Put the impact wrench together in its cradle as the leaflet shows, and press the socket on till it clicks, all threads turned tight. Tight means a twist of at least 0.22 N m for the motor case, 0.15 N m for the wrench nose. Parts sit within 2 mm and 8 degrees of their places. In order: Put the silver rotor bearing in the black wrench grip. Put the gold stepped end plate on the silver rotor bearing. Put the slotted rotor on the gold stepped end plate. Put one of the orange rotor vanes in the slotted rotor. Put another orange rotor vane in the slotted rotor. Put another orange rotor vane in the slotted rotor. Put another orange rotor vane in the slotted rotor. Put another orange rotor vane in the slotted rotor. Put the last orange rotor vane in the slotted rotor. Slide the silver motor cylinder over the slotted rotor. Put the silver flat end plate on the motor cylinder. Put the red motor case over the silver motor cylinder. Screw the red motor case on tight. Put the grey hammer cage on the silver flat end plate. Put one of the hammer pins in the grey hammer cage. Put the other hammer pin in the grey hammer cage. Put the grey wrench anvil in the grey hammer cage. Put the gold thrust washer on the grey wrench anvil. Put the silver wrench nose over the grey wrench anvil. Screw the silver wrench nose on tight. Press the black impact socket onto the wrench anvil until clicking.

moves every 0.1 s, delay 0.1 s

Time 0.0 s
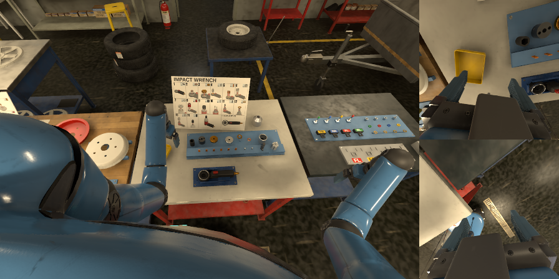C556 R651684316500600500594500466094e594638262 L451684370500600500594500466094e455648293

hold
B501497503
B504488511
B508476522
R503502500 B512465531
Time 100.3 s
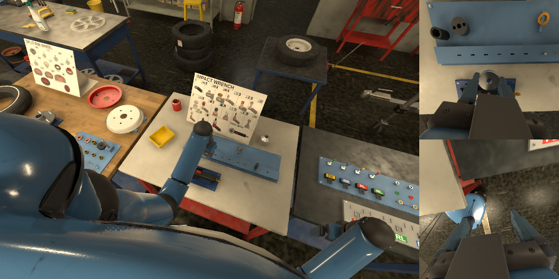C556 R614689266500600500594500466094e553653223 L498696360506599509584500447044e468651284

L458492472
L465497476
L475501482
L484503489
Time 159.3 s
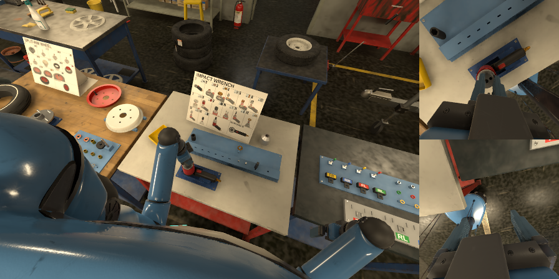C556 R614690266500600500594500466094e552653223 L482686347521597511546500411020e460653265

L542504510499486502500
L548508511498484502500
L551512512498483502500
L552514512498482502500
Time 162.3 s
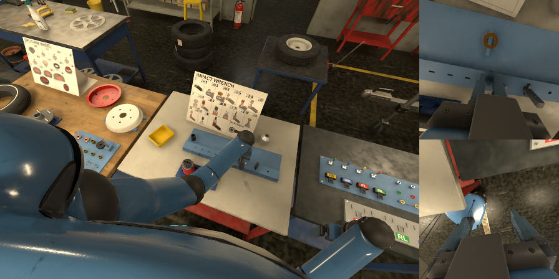C556 R614690266500600500594500466094e552653223 L544711361503599510594500466020e490642298

hold
hold
hold
hold
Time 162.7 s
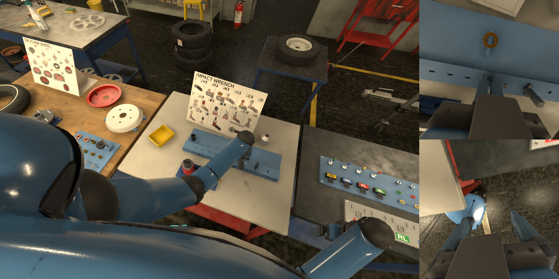C556 R614690266500600500594500466094e552653223 L544711360503599510594500466007e489642297

hold
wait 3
L502492501
L500482501
L493478500
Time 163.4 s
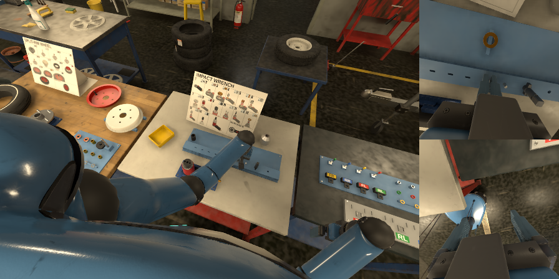C556 R614690266500600500594500466094e552653223 L544709360503599510594500466005e489642297

L485477498
L473477495
L461477494
L450478492
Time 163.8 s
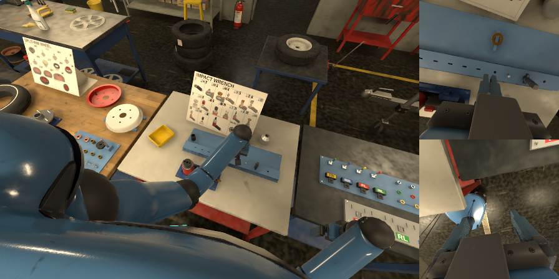C556 R614690266500600500594500466094e552653223 L536698359504599510594500466005e484645293

L442478491
L439479490
L439480490
L439483490
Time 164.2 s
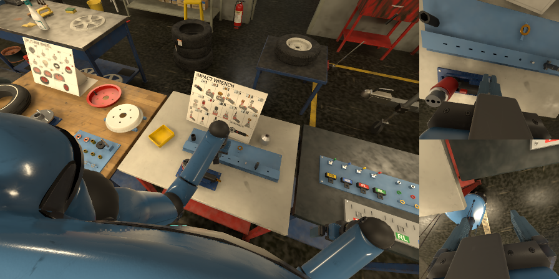C556 R614690266500600500594500466094e552653223 L512688355504599510594499466005e471651284

L440487490
L447492491
L456497493
L469501495
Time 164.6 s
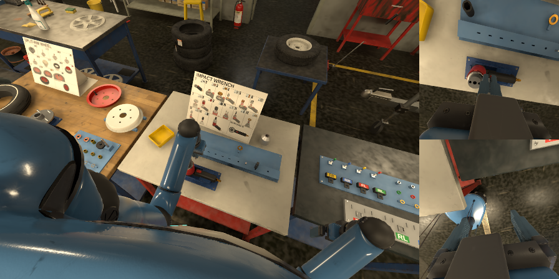C556 R614690266500600500594500466094e552653223 L486681351504599510594499466005e463653275

L480504497
L490506499
L498506500
L501505501
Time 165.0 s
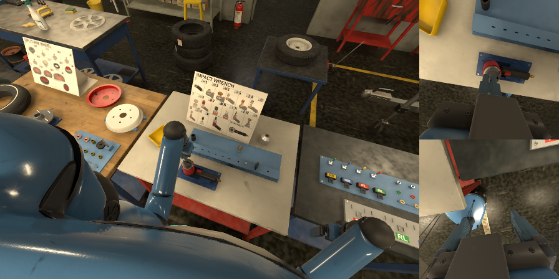C556 R614690266500600500594500466094e552653223 L475682349504599510594500466005e461653271

hold
L502502501
hold
hold
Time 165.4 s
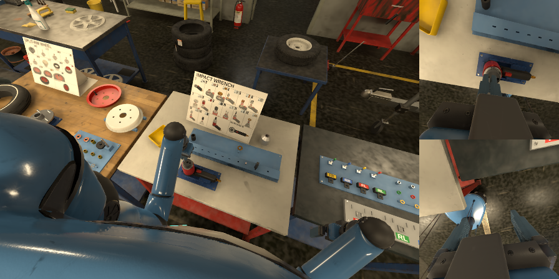C556 R614690266500600500594500466094e552653223 L475683349503599510594500466005e461653270

hold
L501501501
L501502502
L502503502
L502504501
L501505500
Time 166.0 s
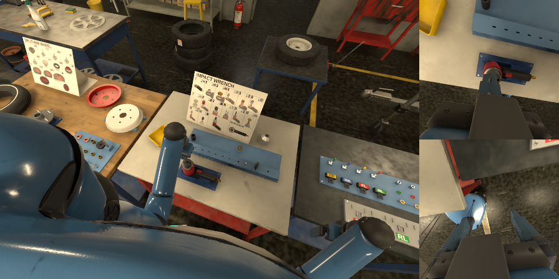C556 R614690266500600500594500466094e552653223 L475684349503599510594500466005e461653270

L501505500
hold
L502502501
hold
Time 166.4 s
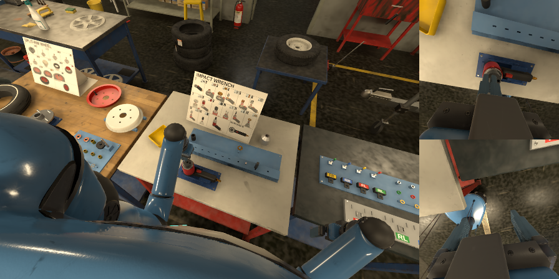C556 R614690266500600500594500466094e552653223 L475686349503599510594500466005e460653270

hold
hold
L501505501
L501509500
L501509500
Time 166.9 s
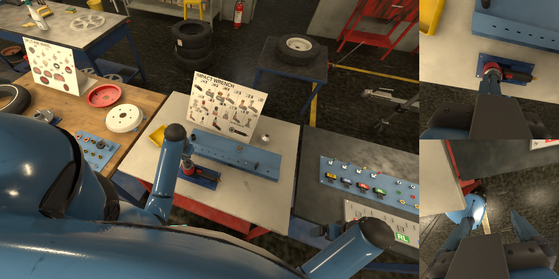C556 R614690266500600500594500466094e552653223 L475686349503599510594500466005e460653270

L502507501500500500510
L502504501500500500505
hold
hold
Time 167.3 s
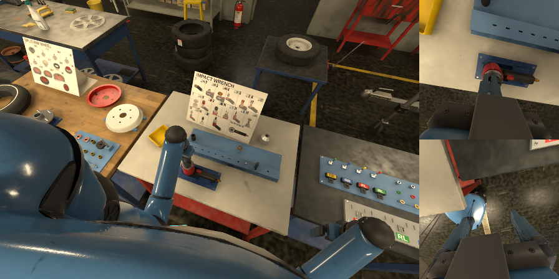C556 R614690266500600500594500466094e552653223 L475689349504599510594500466005e460653269

hold
hold
hold
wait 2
L501494501
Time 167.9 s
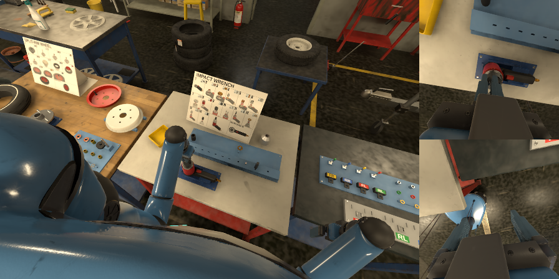C556 R614690266500600500594500466094e552653223 L475689349504599510594500466010e460653269

L503488501500500500510
L509489501
L517493502
L529498504
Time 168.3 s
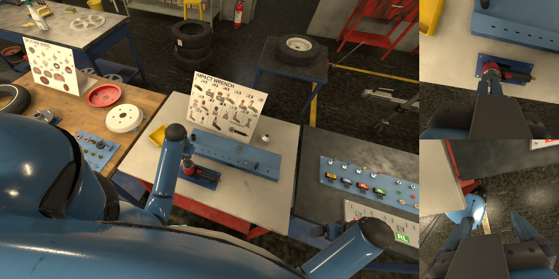C556 R614690266500600500594500466094e552653223 L477685349504599510594500466010e461653270

L540503505499501500500
L550508505499502500500
L557511506500502500500
L560514507
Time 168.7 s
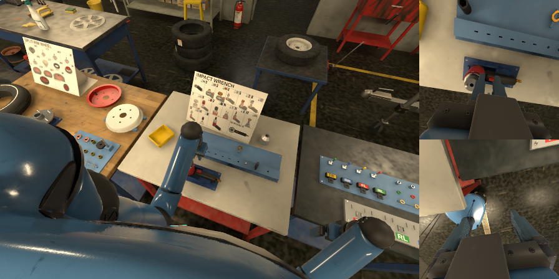C556 R614690266500600500594500466094e552653223 L493686351503600509594500465020e464653276

L560516507500501500500
L560517507500502499500
L560518507500502499500
L560518506
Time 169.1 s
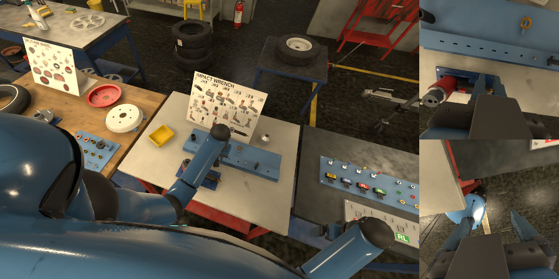C556 R614690266500600500594500466094e552653223 L519692354503600509593501463020e473650285

L559518506500502499500
L552517506
L544516506
L533514505500501500500
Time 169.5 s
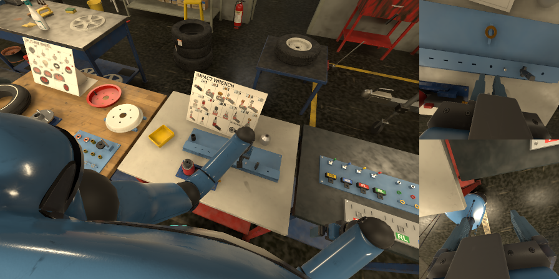C556 R614690266500600500594500466094e552653223 L543700356503600509592500461020e487644294

L522512504
L511510502
L504507501
L501505502
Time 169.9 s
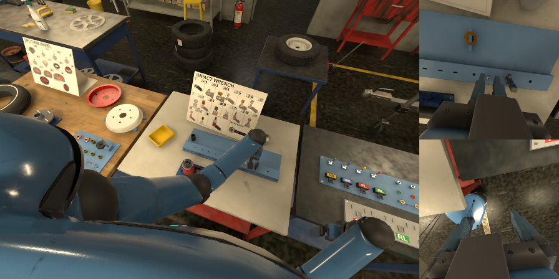C556 R614690266500600500594500466094e552653223 L553705357503600509592501460020e495640298

L501504502
L502503502
hold
hold
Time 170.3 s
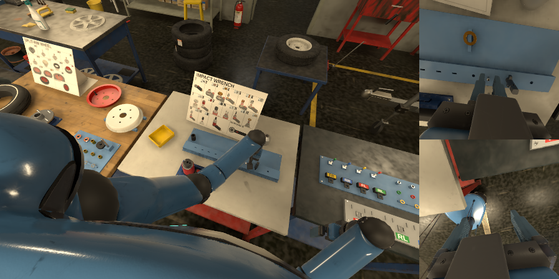C556 R614690266500600500594500466094e552653223 L553706357504600509592500460020e495639298

hold
L501512501
L502520500
L502515501
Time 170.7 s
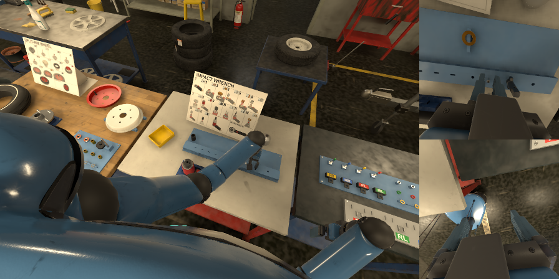C556 R614690266500600500594500466094e552653223 L553709357503600509592500460020e495639298

hold
hold
L501502500500500500480
hold
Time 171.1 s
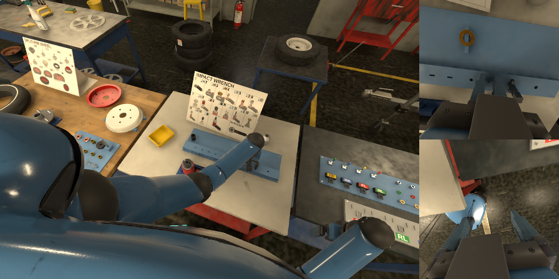C556 R614690266500600500594500466094e552653223 L553711357504600509592500460020e495639299

hold
hold
hold
hold
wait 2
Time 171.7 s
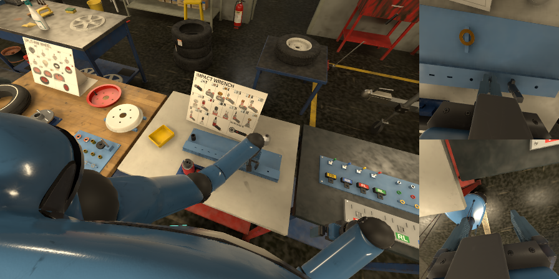C556 R614690266500600500594500466094e552653223 L553711357504600509592500460005e495639299

L502492501
L501482501
L495480500
L487482499500500500500
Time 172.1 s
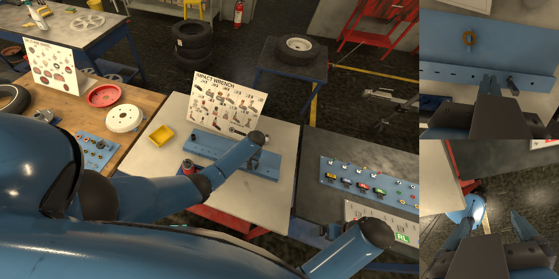C556 R614690266500600500594500466094e552653223 L553705357504600509592500460005e495640298

L476484497
L466485496
L456486495
L450486493
